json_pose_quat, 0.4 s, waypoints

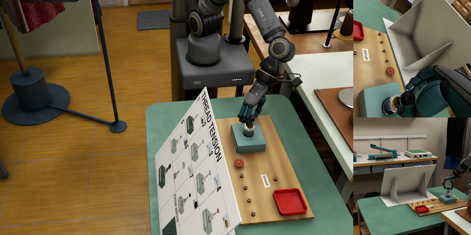R 513 68 119, -1 0 -100, 54 -84 -1, 31, tips 13 18 104, 20 61 105, 6 61 105. Base. Camera 1277 -230 840, -74 7 -67, 11 99 -2
{"arm": {"position": [0.513, 0.068, 0.119], "rotation": [0.003, -0.960, -0.281, 0.007], "gripper": 0.031, "thumb": [0.013, 0.018, 0.104], "index": [0.020, 0.061, 0.105], "middle": [0.006, 0.061, 0.105]}, "base": [0.000, 0.000, 0.000]}

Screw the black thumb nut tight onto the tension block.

{"arm": {"position": [0.511, 0.069, 0.120], "rotation": [0.003, -0.731, -0.682, 0.005], "thumb": [0.013, 0.017, 0.104]}}
